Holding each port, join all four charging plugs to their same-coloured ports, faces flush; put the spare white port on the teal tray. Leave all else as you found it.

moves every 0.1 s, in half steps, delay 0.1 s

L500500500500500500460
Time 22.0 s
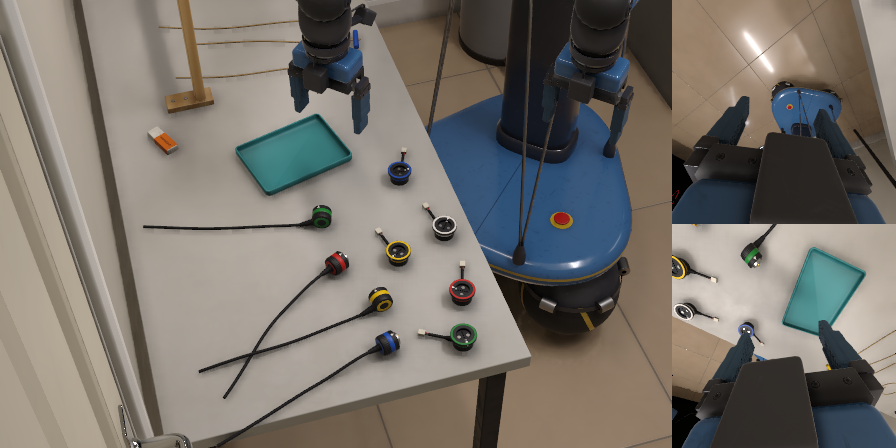C549 R486802566500600500413500550094e509752642 L580801555500600500413500550094e611766625

R499494496500504500500 L494496489499494499460
R496484490500512500500 L483492469496486496460
R492474483501520499500 L472488446490478493500
R489466474501526499500 L463484425485470490500
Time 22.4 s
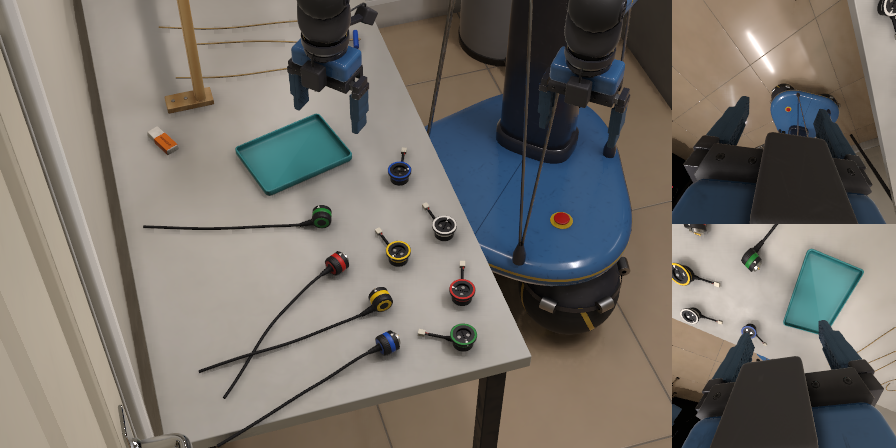C549 R485800564500600500417500555094e508751641 L578800551502600498410503543089e610765622

R486458469500532497500 L453476412483464488471
R485454467500536497500 L447468406479460490500
R483452466501538499500 L445462406475460491500
R486452466503538497500 L443460407475462491500
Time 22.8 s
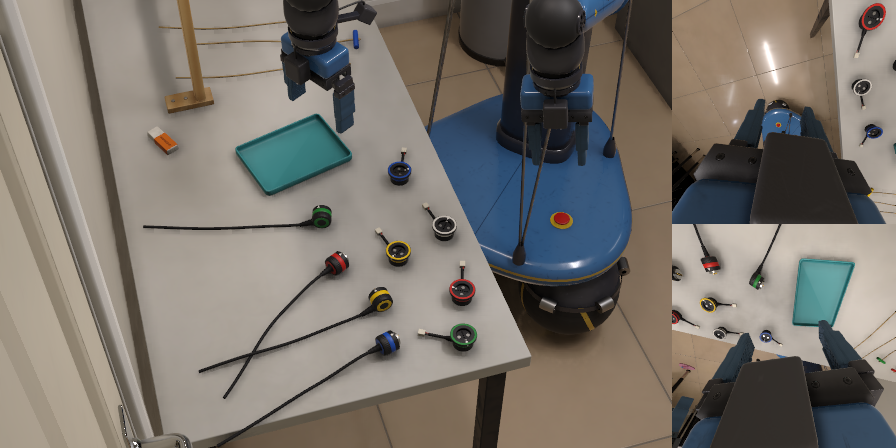C549 R482790557502600500433501574094e505745634 L567794531513598486402515514052e600760607

R486452466503536497500 L442454409472464494500
R485452467501536499500 L442450409470466495500
R486452466500538497500 L439446412469468497500
R486452466500538497500 L436442414469470500500
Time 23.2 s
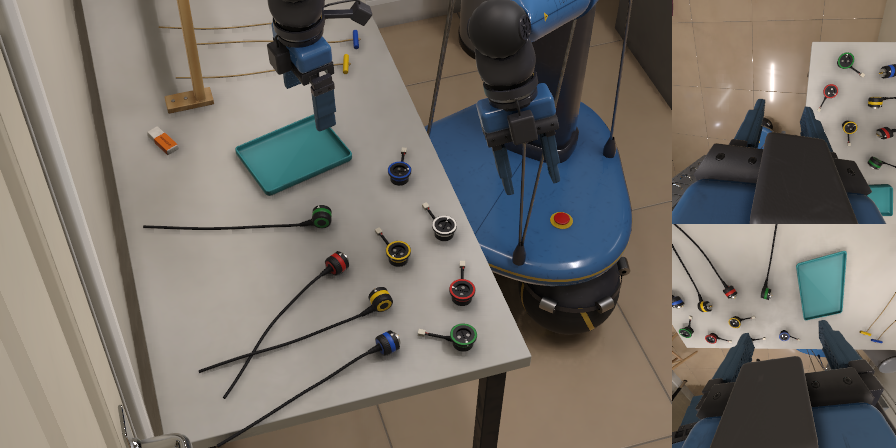C549 R479780549504600501458501591094e502735625 L554784510524593471403520483052e586749593

R485452467501536499500 L434438419466472502500
R485452467501536499500 L434434421465474504500
R486454469500534497500 L439436429466478505500
R489460472500530497500 L444440440470482507500
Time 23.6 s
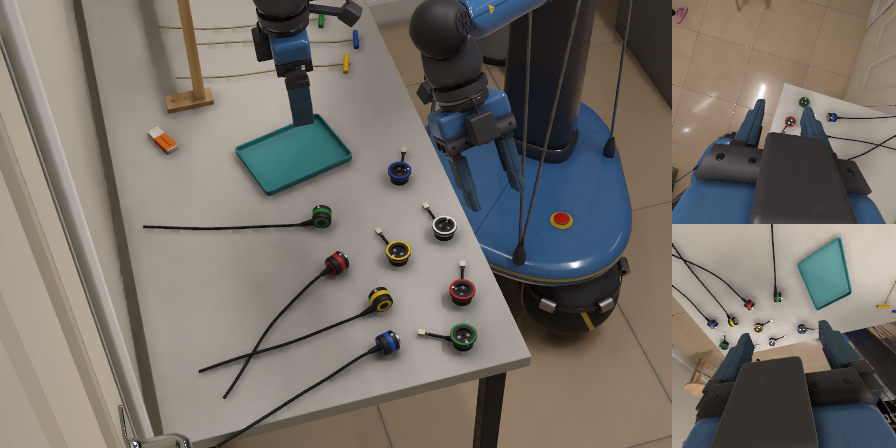C549 R475769542506600501485500599094e498724617 L539770492531583454410511459052e573733582

R492468477500524500500 L457452456477486505500
R495478486500516500500 L472466471484492504500
R499488493500508500500 L486482486491498503500
R500494497 L494492494496500501500
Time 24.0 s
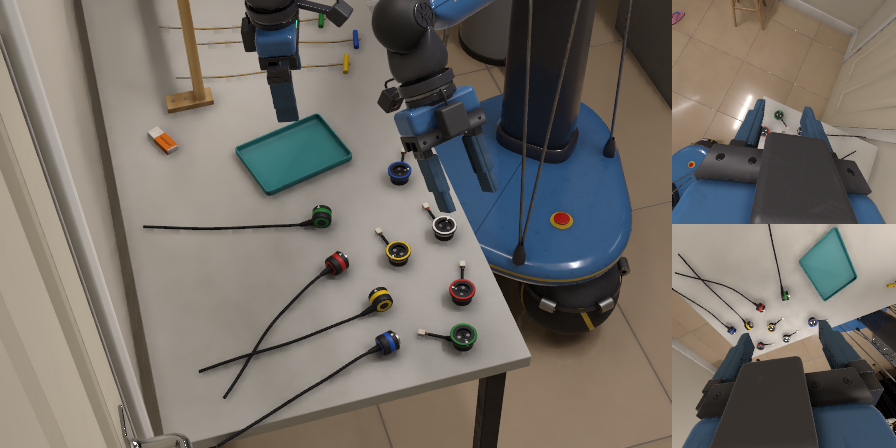C549 R473763537507600500501500600094e496715612 L531761483533577445414501449052e564719576

hold
hold
hold
R500502500 L501504501
R500510500e500512500 L501510501e500512500
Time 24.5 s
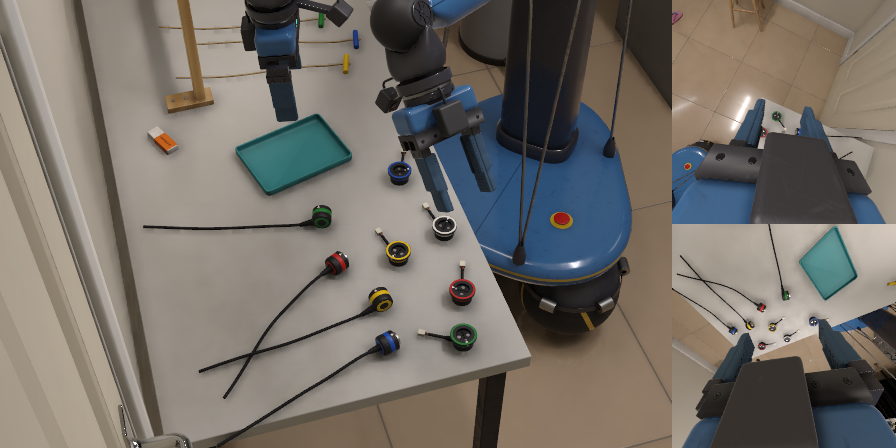C549 R473763537507600500502500600094e496715612 L530761483533576444414500449052e564718576

R501518501e500522500 L500520500e500522500
R501528501e500532500 L501528499e500530500
R500536500e500536500 L501536499e500536500
R500546500e499540501 L500546500e500540500
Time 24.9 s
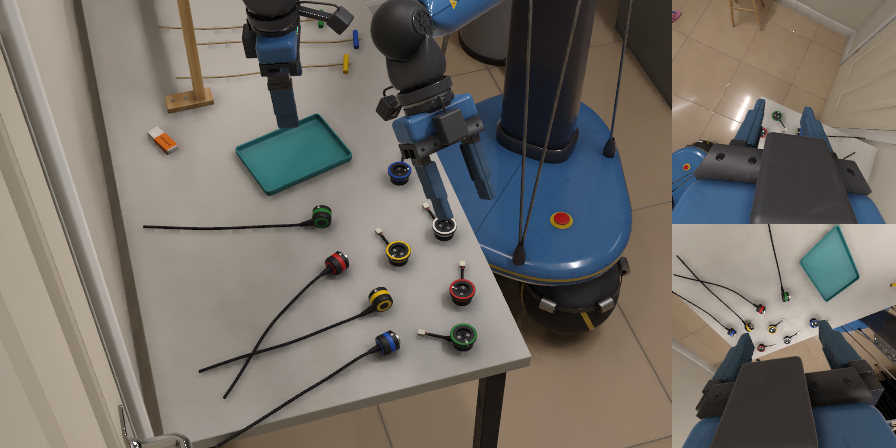C549 R474767537507600500502500600094e496719612 L530765483533576444414500450052e564723576

R500550500e499542501 L499550501e500540500
R500546500e499542501 L500546500e500540500
R500540500e500542500 L501540501e500542500
R500538500e500542500 L501536501e500542500
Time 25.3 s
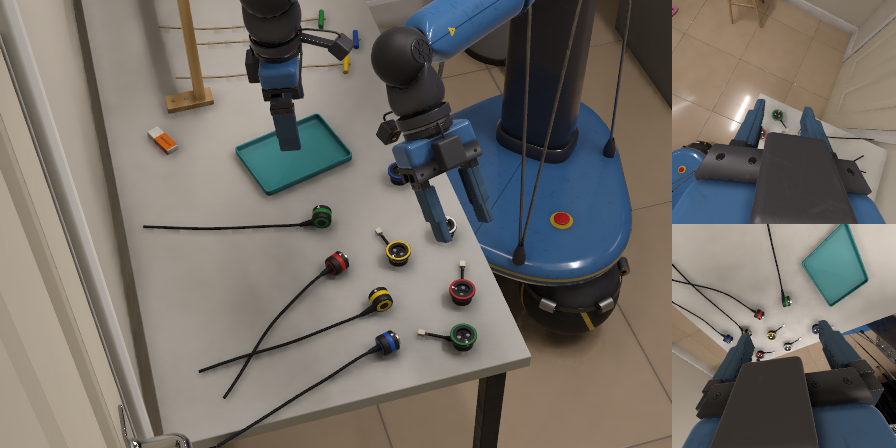C549 R473778537507600500502500600094e496728612 L530776483533576444414500450052e564732576

R501538501e500542500 L500538500e500542500
R501540501e500542500 L500540500e500540500
R500542500e499540501 L500542500e500540500
R500540500e500540500 L500540500e500540500
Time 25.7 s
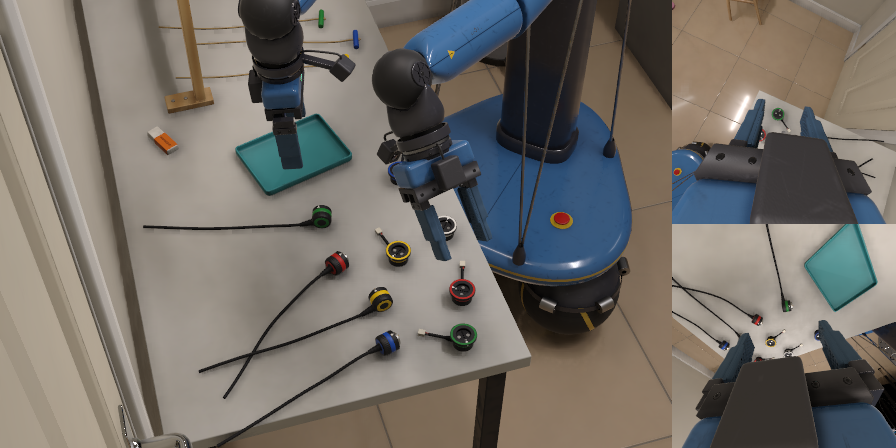C549 R474787537507600500502500600094e496738612 L530785483533576444414500450052e564741576

R500538500e499542501 L501538501e500542500
R500540500e499542501 L501540501e500542500
R500538500e500540500 L500538500e500542500
R501542501e500542500 L500540500e500542500
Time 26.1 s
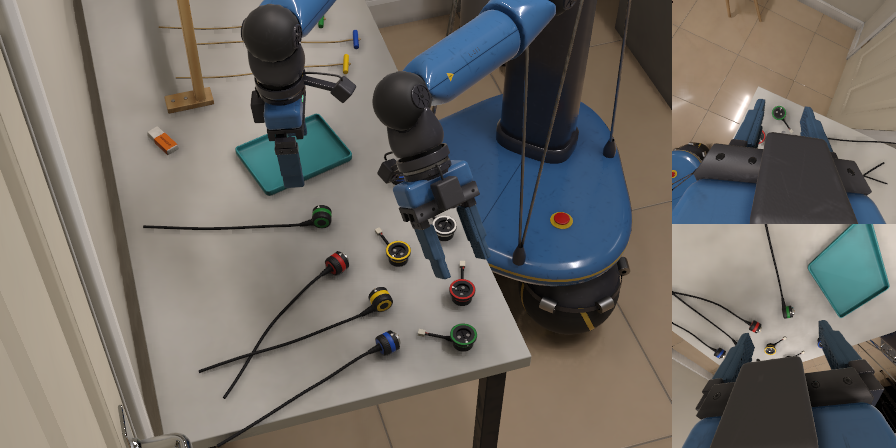C549 R473797537507600500502500600094e496747612 L530794483533576444414500449052e564751576

R501542501e499542501 L500542500e500540500
R500540500e499540501 L501542501e500540500
R500536500e499540501 L501536501e500540500
R499538501e499540501 L499538501e500540500
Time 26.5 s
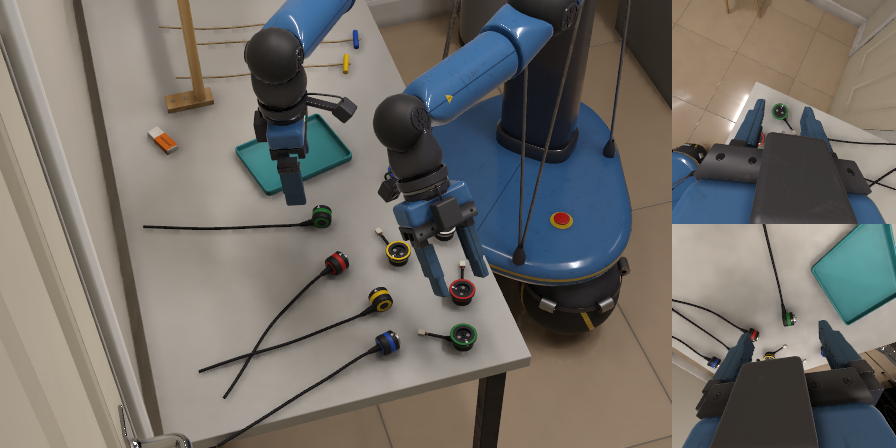C549 R474806537507600500502500600094e496756612 L530804483533576444414500449052e564760576

R499538501e500540500 L499538501e500540500
R500538500e500540500 L500538500e500540500
R500538500e500540500 L500538500e500540500
R501536501e500540500 L500536500e500542500
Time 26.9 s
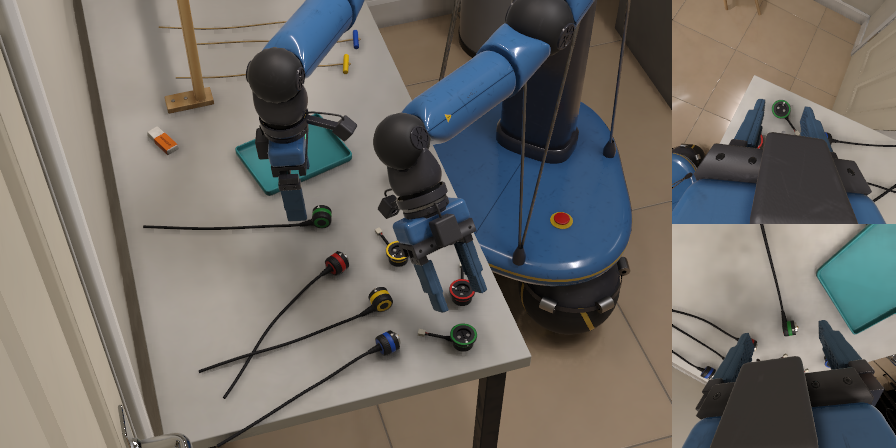C549 R473815537507600500502500600094e496765612 L530812483533576444414500450052e564769576

R501528501e500538500 L501528501e500540500
R500518500e500526500 L501518501e500528500
R500508500e500512500 L500508500e500512500
hold
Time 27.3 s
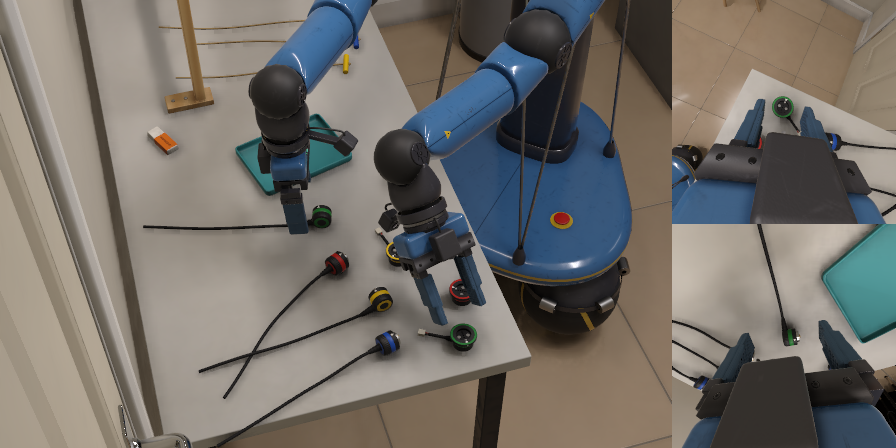C549 R473821537507600500502500600094e496773612 L530819483533576444414500450052e564777576

R501500501
hold
hold
L503516497
L504532493500498500500
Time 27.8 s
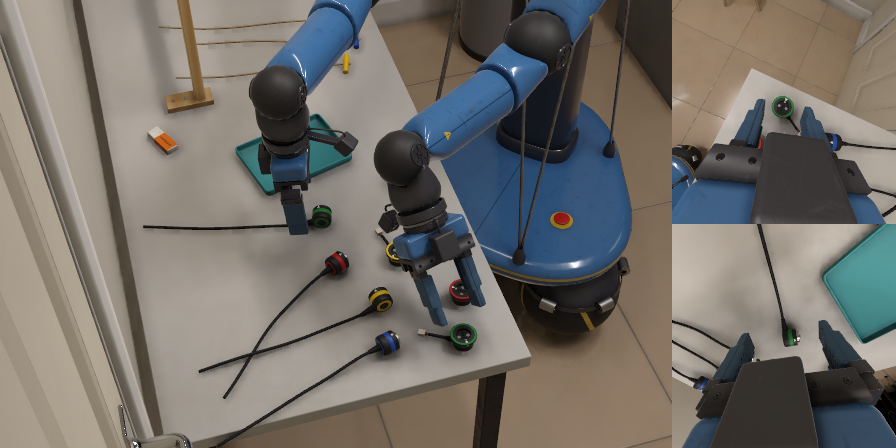C549 R473821537507600500502500600094e496773612 L530819483533576444414500450052e564777576

L507538490
L507534490
L506526492
L503516494
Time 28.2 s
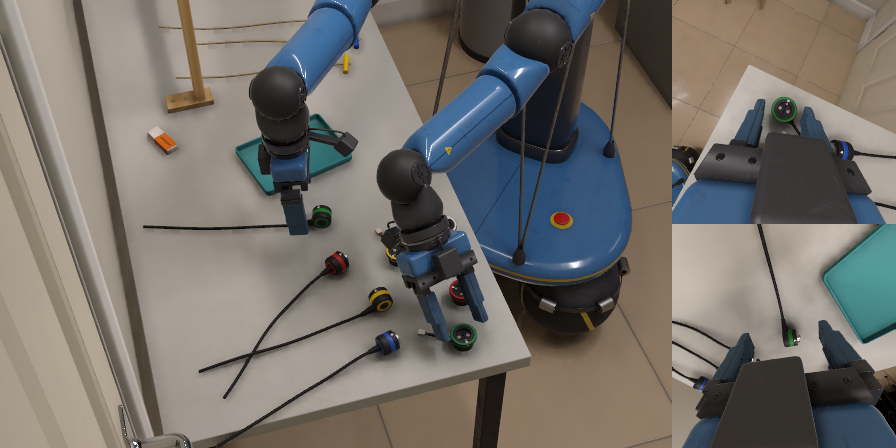C549 R473821537507600500502500600094e496773612 L532827481533576445414500449052e564774574

L501508499
hold
hold
hold
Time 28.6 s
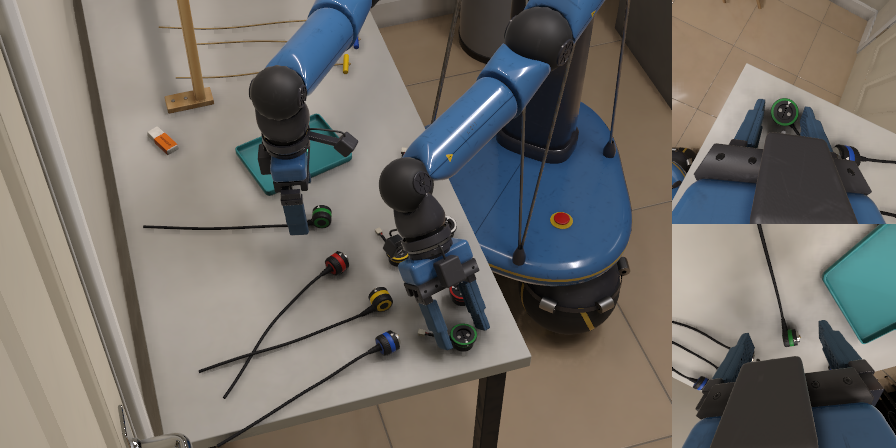C549 R473821537507600500502500600094e496773612 L532829480533576445414500449052e564773573

L500500500501500501460
L500500500501500501460
L500498500500500500460
L499498501500500500460
L499498501500500500490
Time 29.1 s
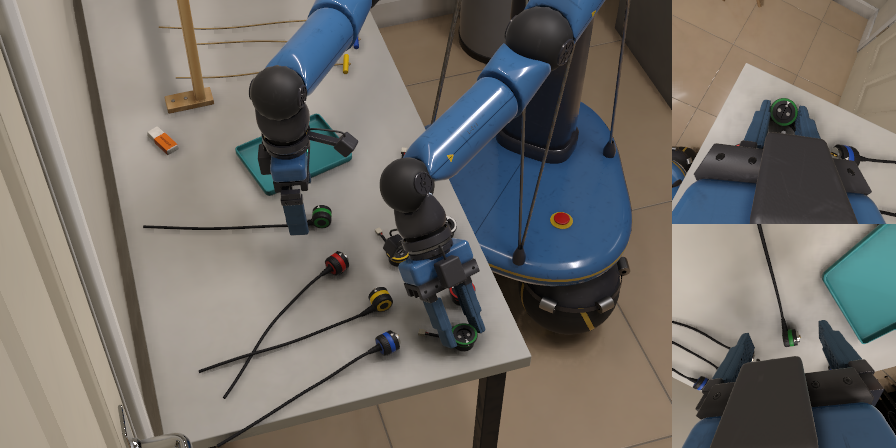C549 R473821537507600500502500600094e496773612 L532829480533577445414500449037e564773573

L500498500500500500490
L500490500500502500490
L500476500500504500500
L499470499500514500500
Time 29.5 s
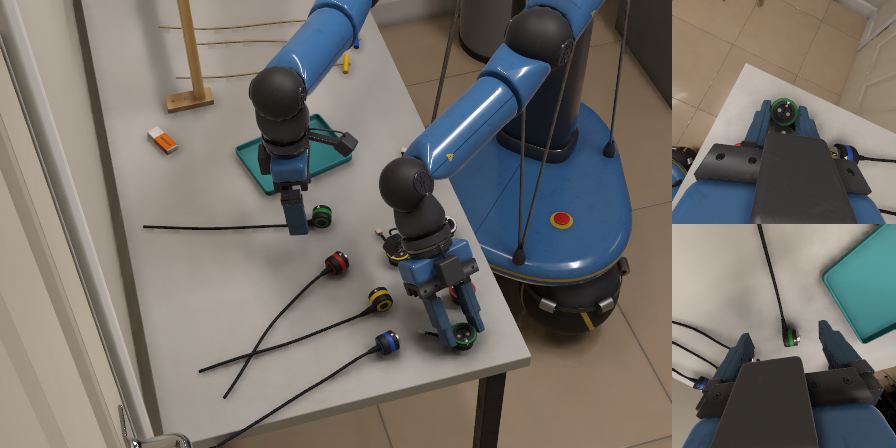C549 R473821537507600500502500600094e496773612 L532828480532577445414500449037e564773573

L497476497500530500500
L497484497497544500500
L499484496497556500500
L499484496500562500500
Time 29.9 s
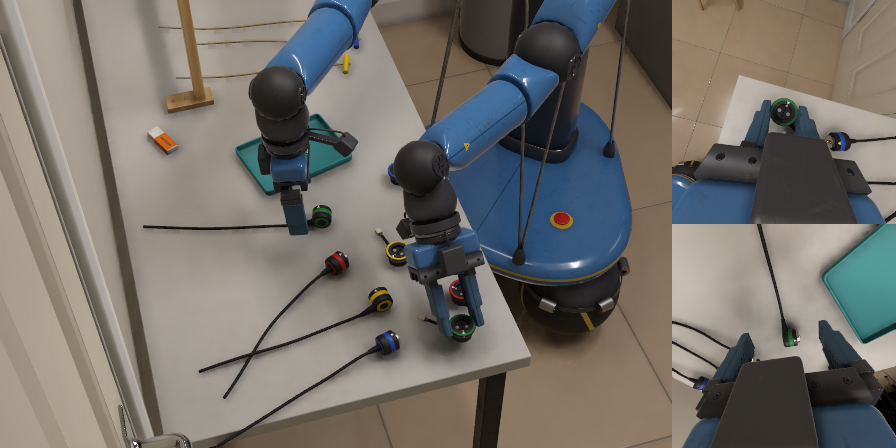C549 R473821537507600500502500600094e496773612 L531823480520577439405500469037e569785578

L499488496500562500500
L499490496500562500500
L500492497500562500500
L501496499500562500500
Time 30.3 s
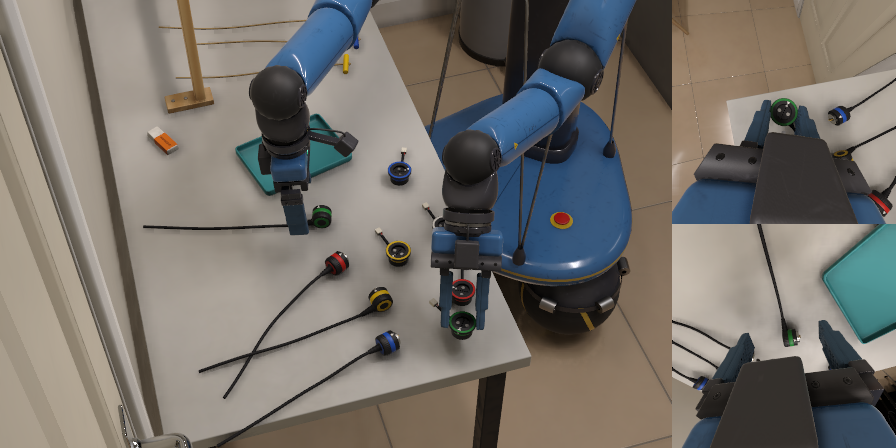C549 R474821537507600500502500600094e496773612 L531820479489577437401500516037e580796580

L503498500500562500500
L503500503500562500500
L503504503500562500500
L503506503499562501500
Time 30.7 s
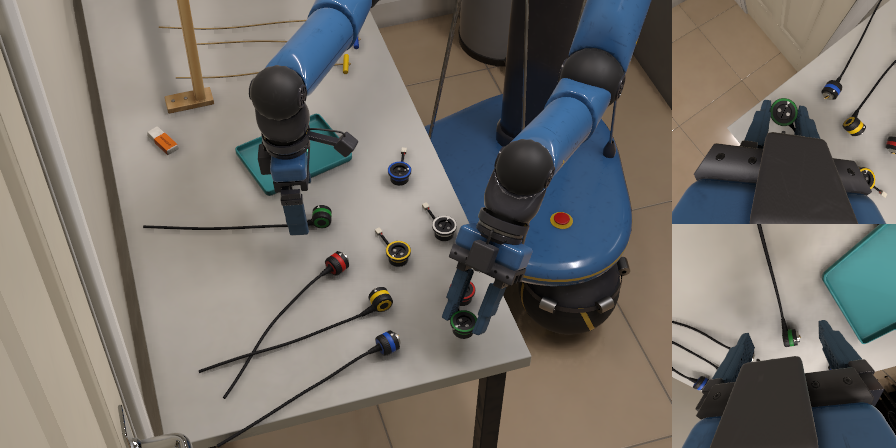C549 R473821537507600500502500600094e496773612 L531820479461577449420500560037e588797578

L504508504499562501500
L504510507500562500500
L503512509500562500500
L501514507500558500500
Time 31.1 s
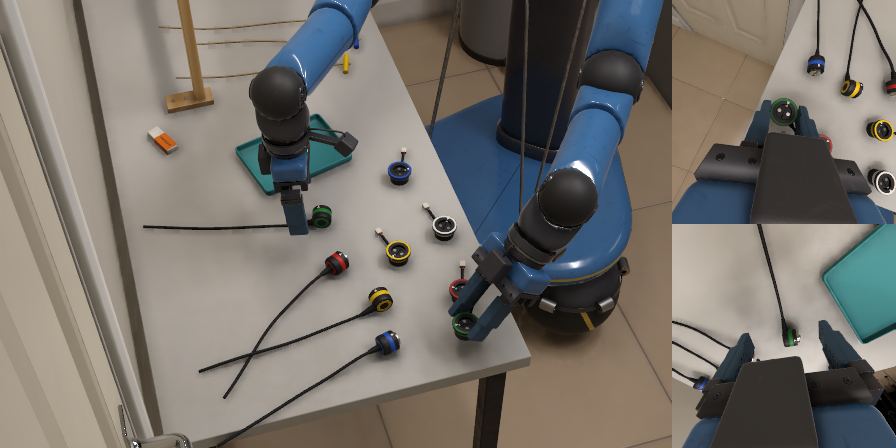C549 R473821537507600500502500600094e496773612 L532822480442576472457500590037e593792570

L501514507500548500500
L501514507499532499500
L501520504
L501520501
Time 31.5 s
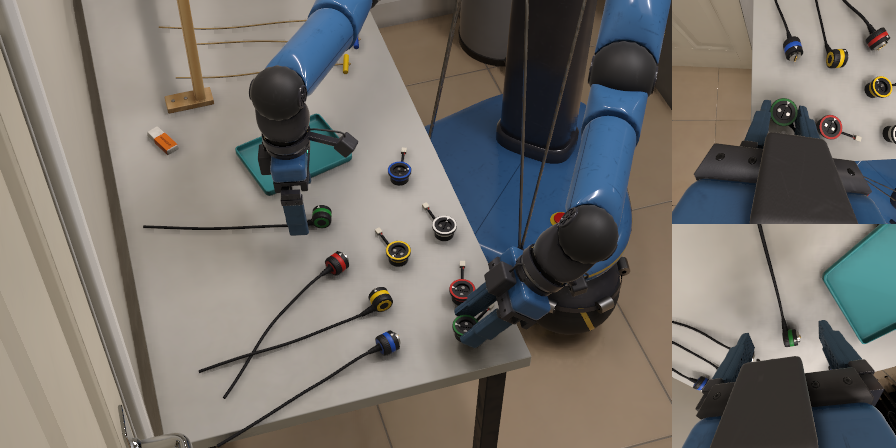C549 R473821537507600500502500600094e496773612 L532825481435576494492500600037e594780561

L500516500
L500508500500500500500
hold
hold
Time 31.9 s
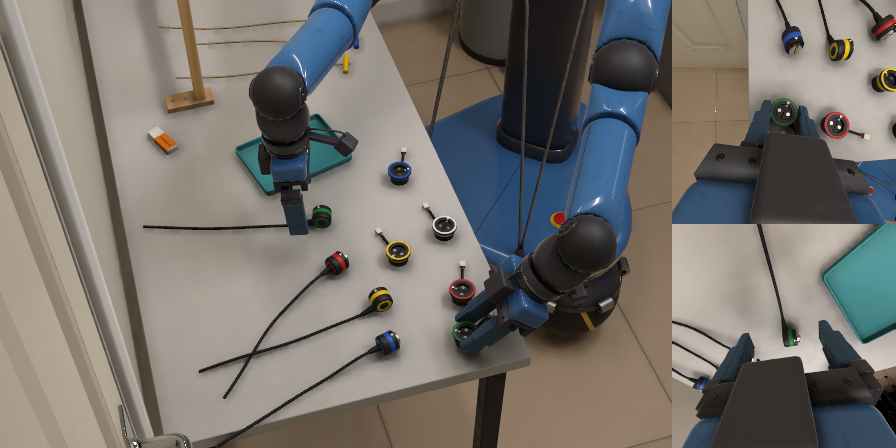C549 R473821537507600500502500600094e496773612 L532829481435576495492500600037e593779561

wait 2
R500498500500500500460 L500498500500500500515
R500498500500500500460
R500500500500500500460
R501500501500500500460
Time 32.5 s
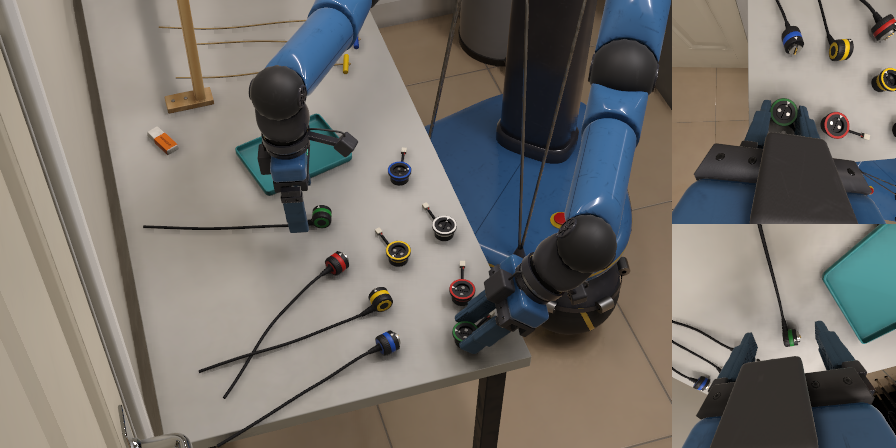C549 R473821537507600500502500600077e496773612 L532829481436576495492500600037e593779561

R501498501500500500460
R500498500500500500466
hold
hold
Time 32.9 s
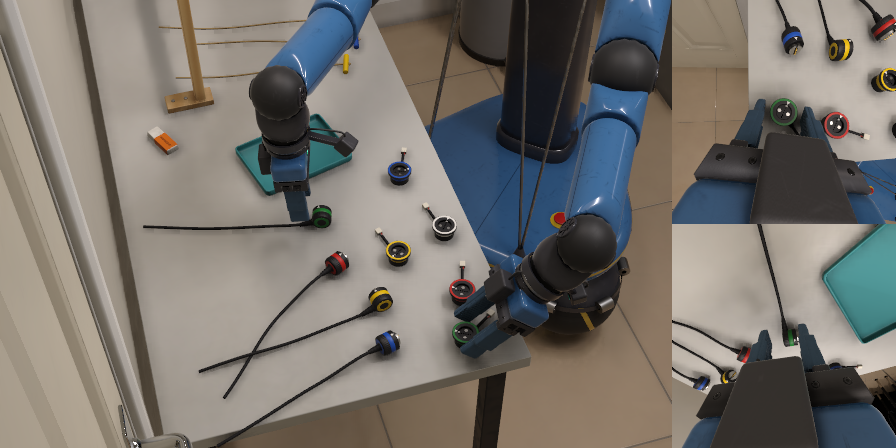C549 R473821537507600500502500600033e496773612 L532829481436576495492500600052e593779561

hold
hold
L501498501
L514484503
L527470502501496499500
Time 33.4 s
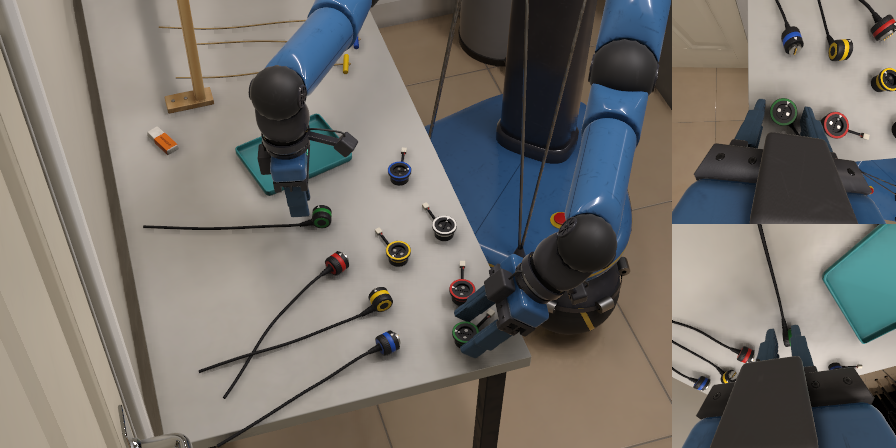C549 R473821537507600500502500600022e496773612 L532828481436576495493500600052e593779561

R501500501 L525468500503478494500
L517474500507460490500
L504484501509446486500
L493488501507438485500
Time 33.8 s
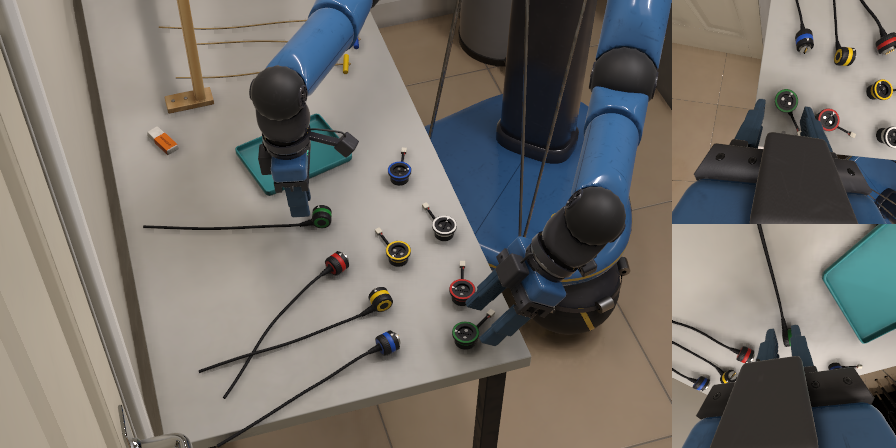C549 R474821537507600500502500600022e496773612 L537822481442580484471498596052e595787565

L486492503509436486500
L484494504509438486500
L487496504509444486500
L490496504506456489500
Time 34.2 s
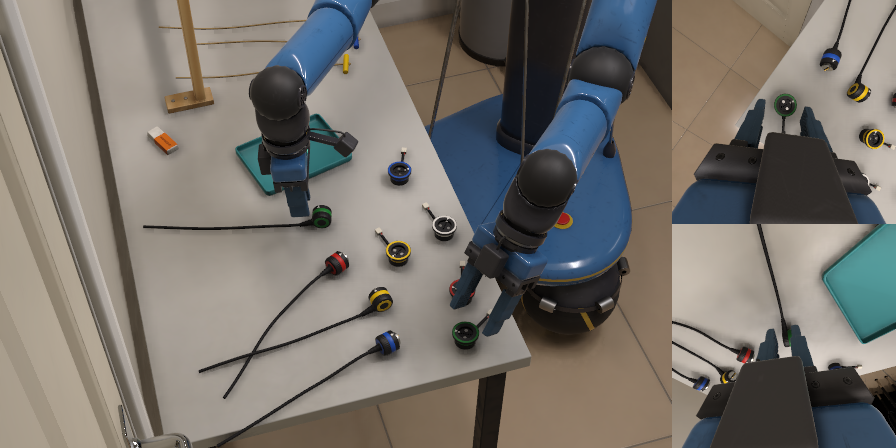C549 R473821537507600500502500600022e496773612 L534821482464587467430498571052e588791571

L494496503504472493500
L497496503504484496500
L500498500501492499500
hold
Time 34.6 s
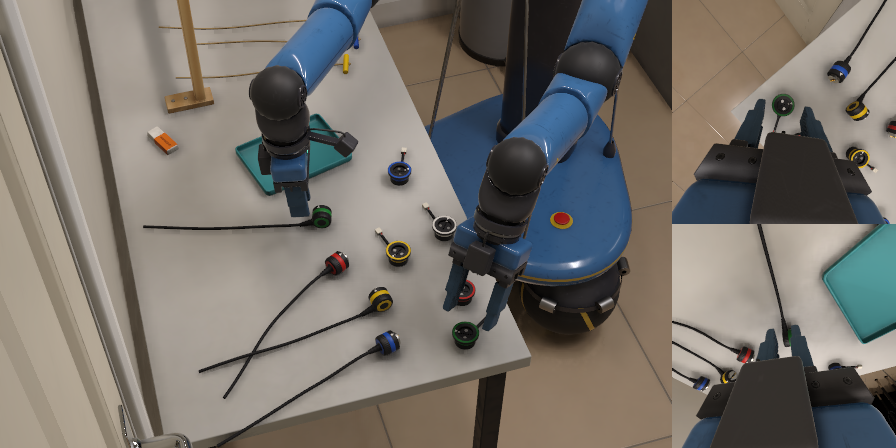C549 R474821537507600500502500600022e496773612 L533820483475590464417500556052e583789572

hold
L499498501
hold
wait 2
R500516500 L499516499
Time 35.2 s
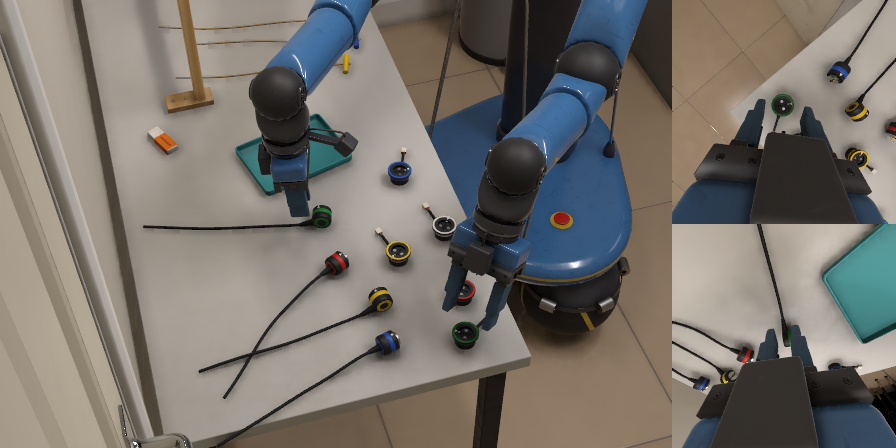C549 R473821537507600500502500600022e496773612 L533820483475590464417500556052e583789572

R500532500 L496532496500498500500
R501540501 L494540494
R503538500 L494536494
R503528500 L496526496
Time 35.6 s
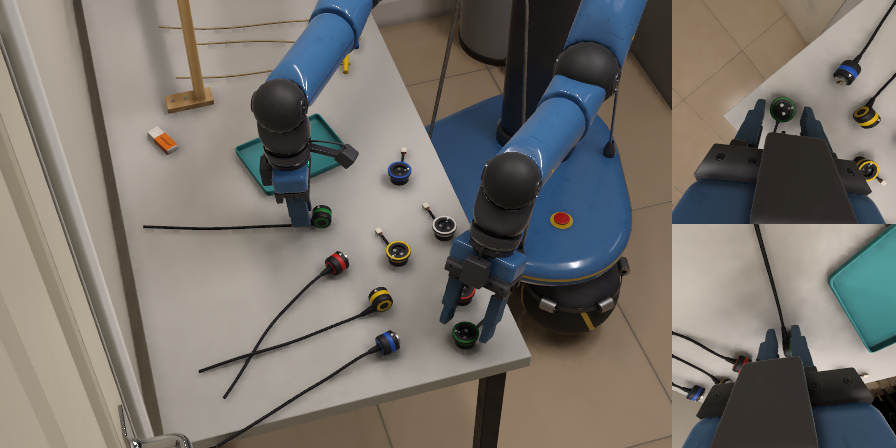C549 R474828537507600500502500600022e496774613 L532827481476590463416500555052e583790572

R500516500 L499516499
R501508501 L500508500
R500502500
hold
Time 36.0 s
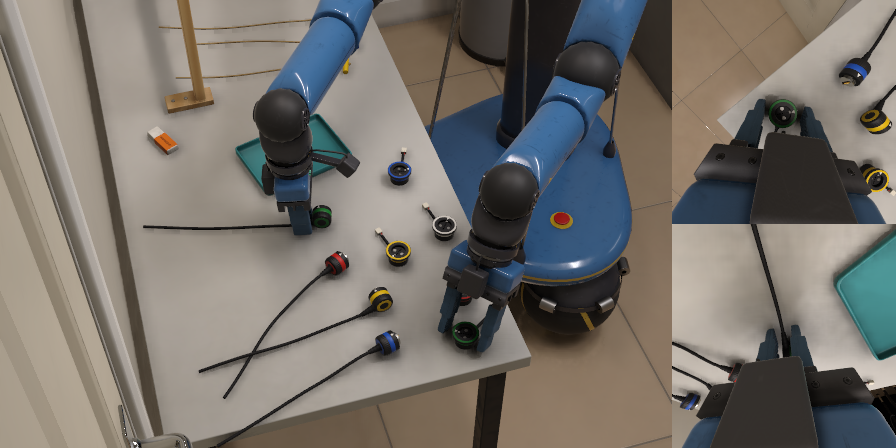C549 R474832537507600500502500600022e496774613 L532831481476590463416500555052e583790573

hold
R501498501500500500478 L500498500500500500460
L500498500500500500460
L500498500500500500460
L500500500500500500460
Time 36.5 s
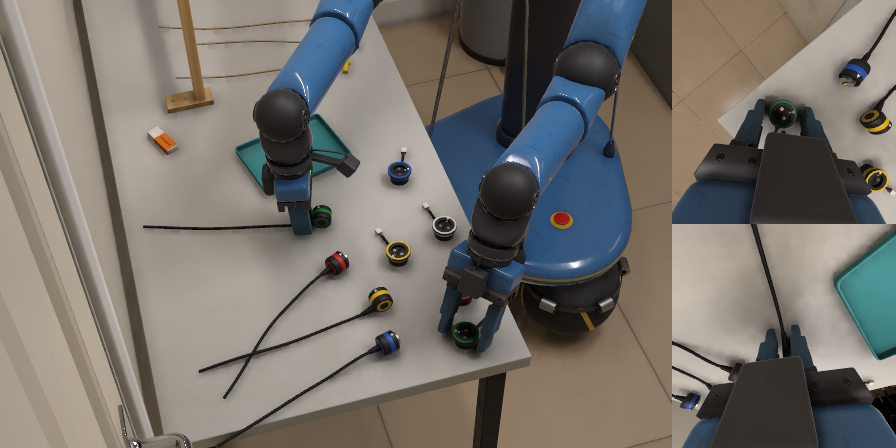C549 R474832537507600500502500600022e496775613 L532831481476590463416500555048e583789572

L501500501500500500463
hold
L500496500
L499480501503502500500
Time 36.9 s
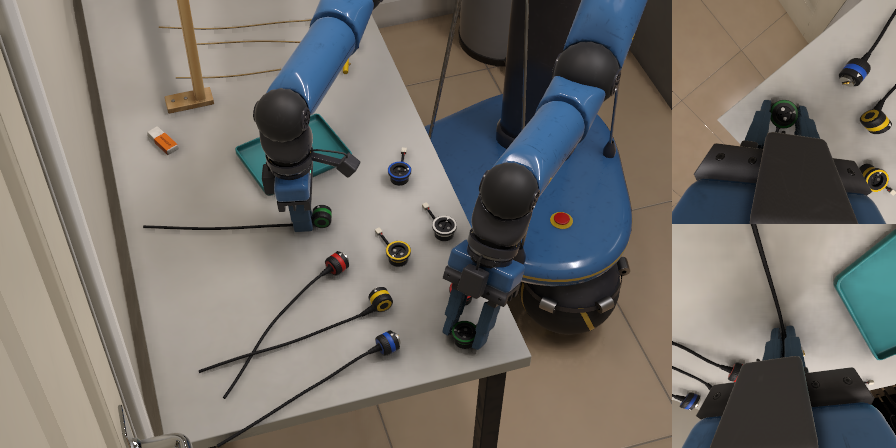C549 R474832537507600500502500600008e496775613 L532830481476590463416500555037e583790573

L496460504506508503500
L481452518517518512500
L464450535525528520500
L447452552529534524500
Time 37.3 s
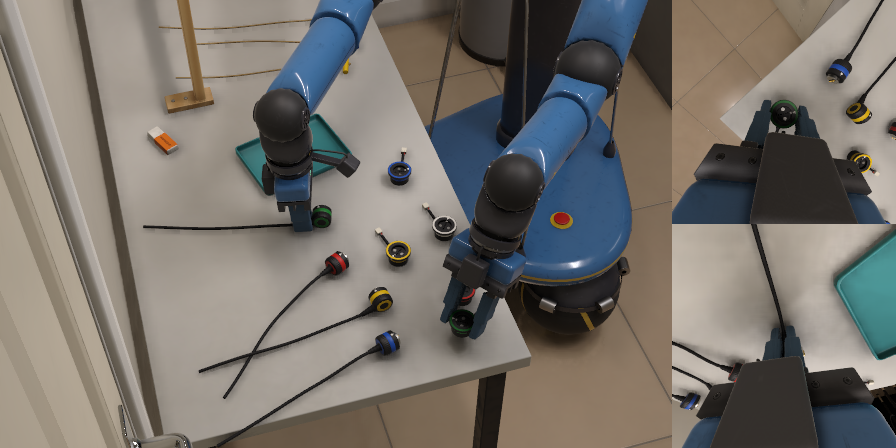C549 R474832537507600500502500600008e496775613 L530824483470591471421493560037e583786570

L433458569532534524500
R499500501 L423464578531534523500
R499496501499500499500 L420468581529534522500
R500480500496498499500 L424470577528530520500
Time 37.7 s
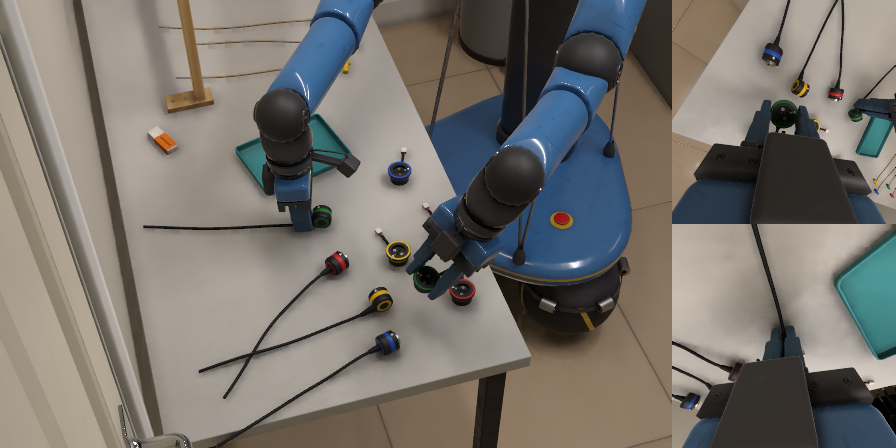C549 R474832537507600500502500600008e496775613 L516814497451587502442465573037e581779566

R501462493492496497500 L430472571525528520500
R505446476479492493500 L447476557522524517500
R509434455465486490500 L463480542517518512500
R513430434458482488500 L477486525510510507500
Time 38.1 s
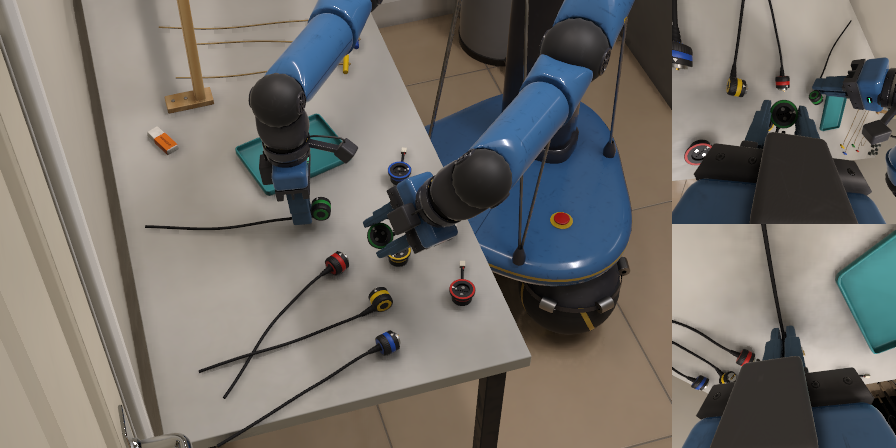C549 R474824535510599491498509600008e496777614 L501809512442576529464444575037e575770564

R518428415455482488500 L490492513504504504500
R524430404455482488500 L497496506503502503500
R528432403456482487500
R535438407453480487500
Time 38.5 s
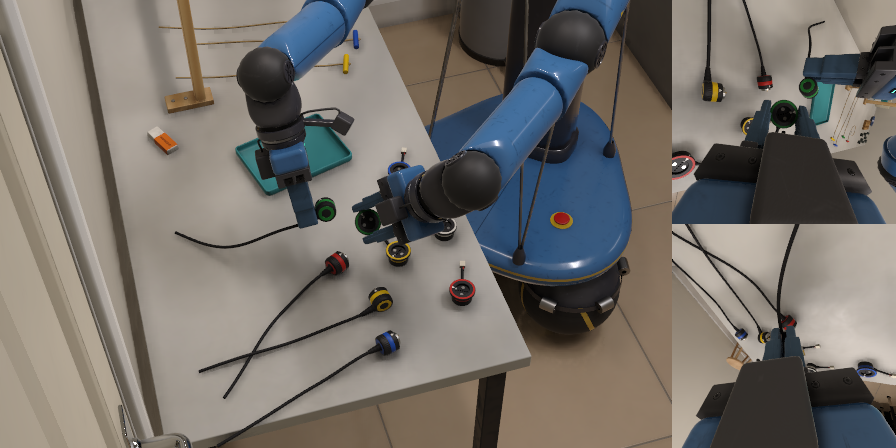C549 R478809517522590462487541590008e493772612 L498807516441572536470439574037e573767563

R542446417449480485500
R547466448451480487500
R548484484458482488500
R545502509475490491500
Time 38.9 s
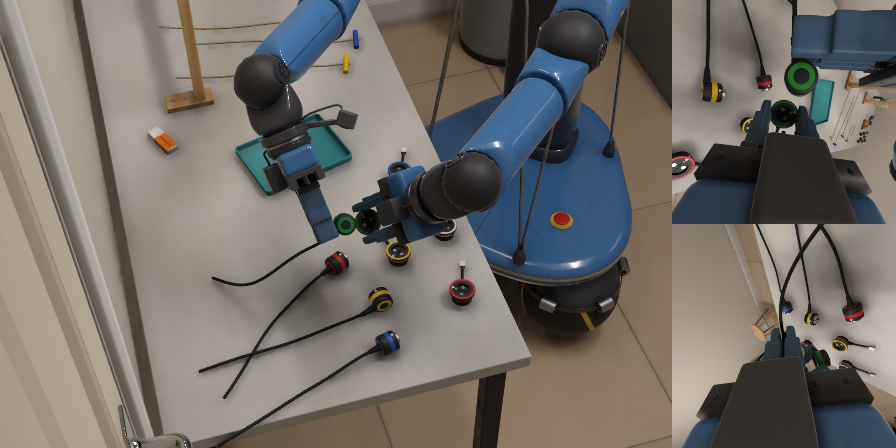C549 R487798500537569438480571567008e493768611 L498807515441572536470439573037e573767563

R537510520
R525510517
R513506510
R506504506500500500500
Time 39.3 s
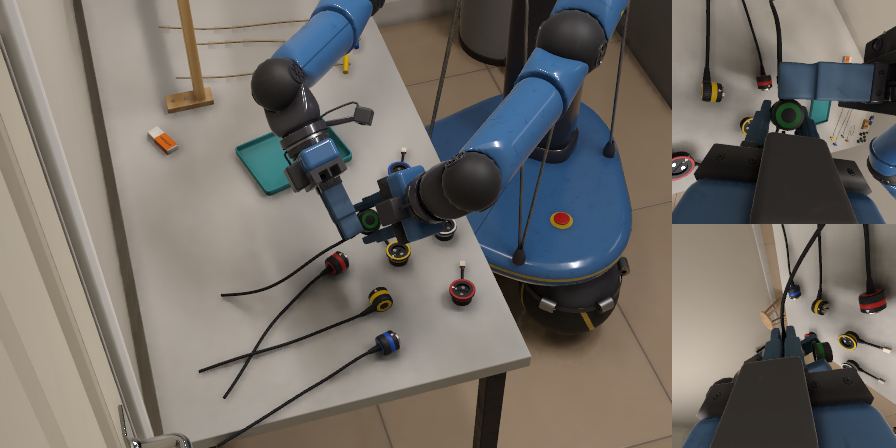C549 R495799503543560432480579558008e496780616 L498807516441572536470439573037e573767563

R501500501
hold
hold
hold
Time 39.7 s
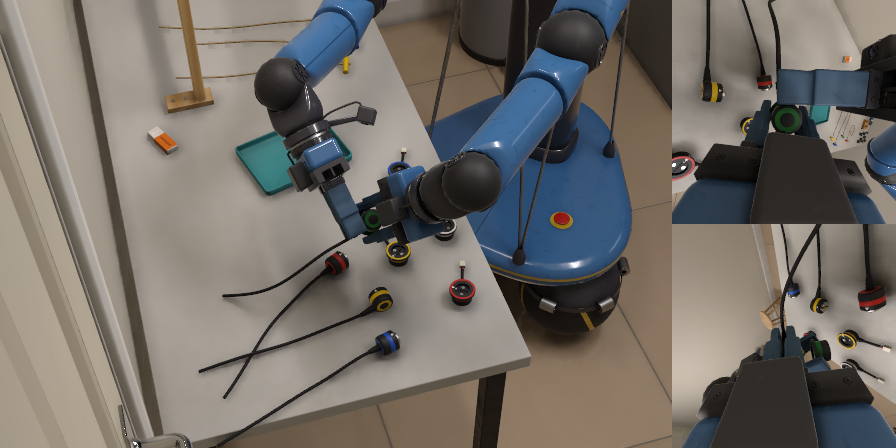C549 R495799503543560432480579558008e497781617 L498807515441572536470439573037e573767563

R500502506499500501500
R500506508497502503500
R497510508
R499508507499500501500
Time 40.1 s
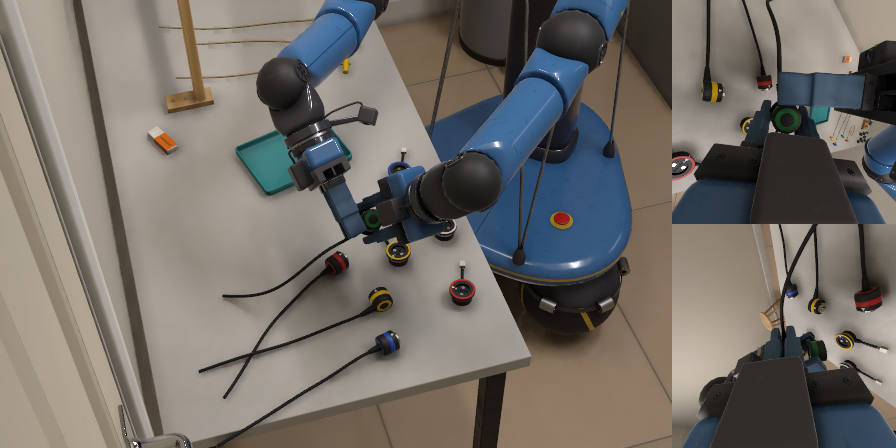C549 R495801504541560431480580557008e497783618 L498807515441572536470439573037e573767563

R499508507499498501500
R499510507497498503500
R497514514494496506500
R496520518493492507500
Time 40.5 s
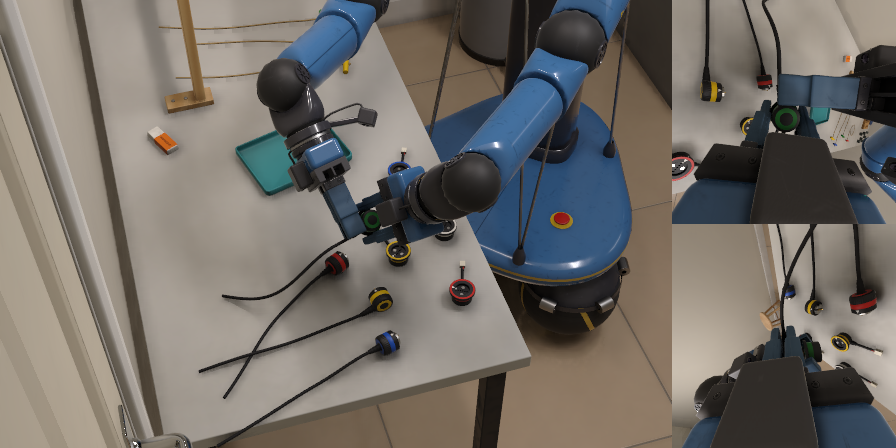C549 R495802505541559430478581555008e497786619 L498807516441572536470439573037e573767563

R497524520494492508500
R497526520497492508500 L502488490
R497524517
R497520514503496503500
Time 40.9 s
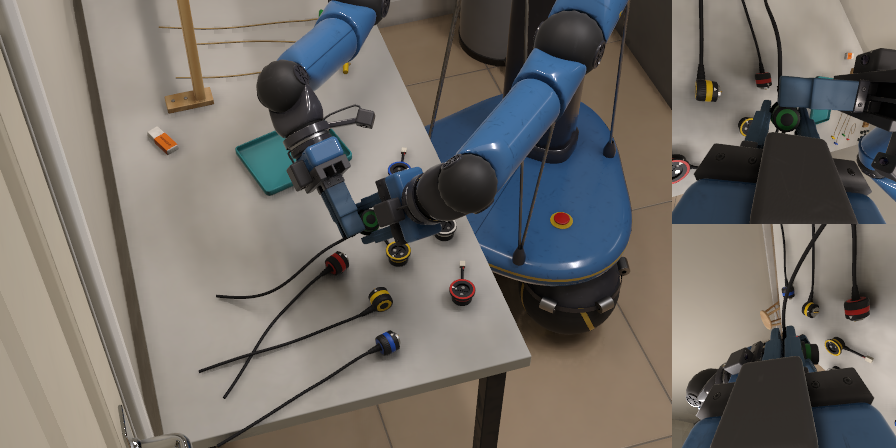C549 R494804507542556428473583549009e498790622 L497809517442573537470439573037e573768564

R500510506508500500500
R501500499513504496500
R504494496510504496500
R503494497507502496500
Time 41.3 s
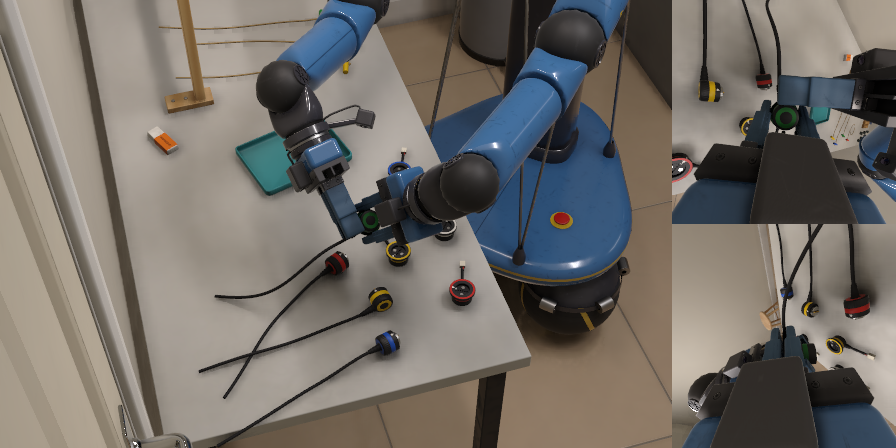C549 R494803506541558430477581553008e497788621 L498808516442572537470439573037e573767563

R501498501
R500504506
R500504503
R501500501503500500500
